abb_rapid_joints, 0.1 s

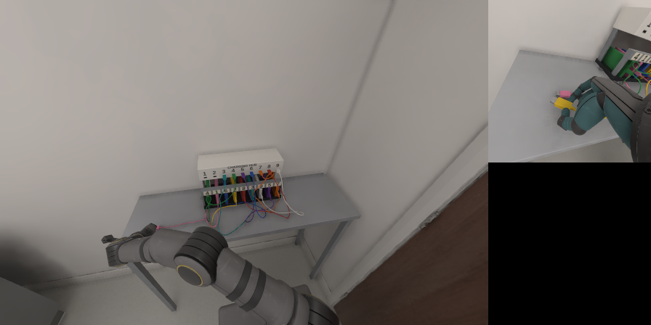R joints -52 57 11 67 -66 54 143, 468 461 894, 28 38 -88, 81 -59 0, 6, tips 15 26 90, 15 50 92, 6 38 53. Torso joints 555. Base. Camera 25 142 1543, 79 -17 -59, -21 -98 0
MoveAbsJ [-52.4,56.7,11.3,66.6,-66.2,53.6,143.2], vmax, fine, tool0;
g_MoveTo 5.6;
Set_thumb [15.1,25.8,90.2];
Set_index [15.3,50.1,91.7];
Set_middle [5.5,37.8,52.7];
Set_torso [554.9];
Set_base [0.0,0.0,0.0];

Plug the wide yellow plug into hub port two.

MoveAbsJ [-50.8,53.4,12.5,69.4,-66.3,55.6,144.0], vmax, fine, tool0;
g_MoveTo 0.0;
Set_thumb [15.3,30.9,88.6];
Set_index [16.3,43.6,88.7];
Set_middle [5.5,37.3,53.3];
Set_base [0.1,0.0,0.0];
